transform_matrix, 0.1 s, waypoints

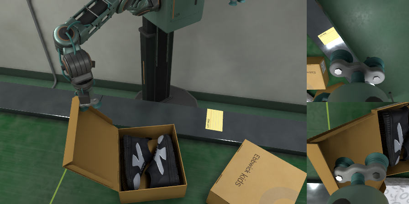R 462 -708 276, 1 2 -100, 47 88 2, 40. L 458 -30 470, 0 0 -100, 0 100 0, 40. Camera 1084 -878 937, -56 40 -72, 57 82 1
right matrix: -0.884 0.468 0.008 0.462 0.468 0.884 0.019 -0.708 0.002 0.020 -1.000 0.276; gripper: 0.040
left matrix: -1.000 0.001 -0.001 0.458 0.001 1.000 0.001 -0.030 0.001 0.001 -1.000 0.470; gripper: 0.040

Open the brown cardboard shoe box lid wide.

right matrix: -0.884 0.468 0.006 0.457 0.468 0.884 0.006 -0.715 -0.002 0.008 -1.000 0.273
left matrix: -1.000 0.000 0.000 0.457 0.000 1.000 0.001 -0.029 0.000 0.001 -1.000 0.470
